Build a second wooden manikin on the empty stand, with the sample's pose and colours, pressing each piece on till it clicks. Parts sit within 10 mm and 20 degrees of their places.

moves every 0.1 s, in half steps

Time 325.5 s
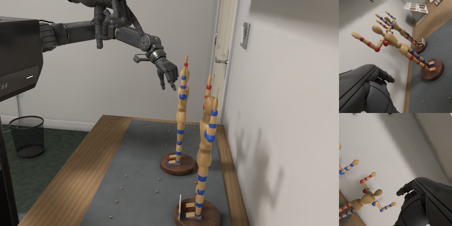C522 R476516403533591475594467505055t512493604i513585605m505536562r491534555l482533550e384491361 L504577513530595486457526586056t513507604i513414605m505463562r491466555l482467550e424534584

L485600566492542483500
L486584554492534485500
L490556535495524490500
hold
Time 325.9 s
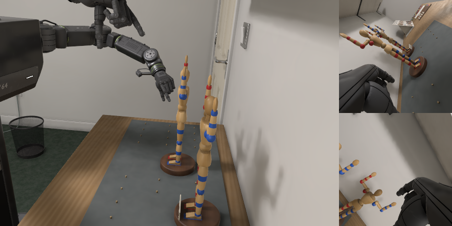C522 R476516403533591475594467505055t512493604i513585605m505536562r491534555l482533550e384491361 L502591522533591476477532592056t513507604i513414605m505463562r491466555l482467550e421541587

hold
L498504501501502498500
hold
hold
hold
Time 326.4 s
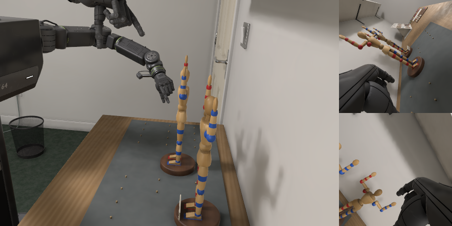C522 R476516403533591475594467505055t512493604i513585605m505536562r491534555l482533550e384491361 L502593523534591475480533592056t513507604i513414605m505463562r491466555l482467550e421542587

hold
hold
L497500497
R497502497
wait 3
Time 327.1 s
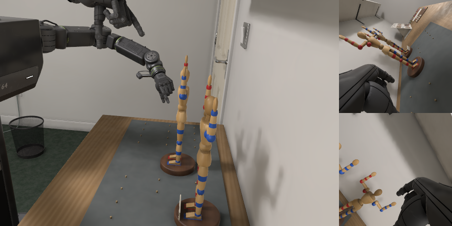C522 R476517403533591475594467505055t512493604i513585605m505536562r491534555l482533550e384492361 L502593523534591475480533592056t513507604i513414605m505463562r491466555l482467550e421542587

hold
hold
hold
hold
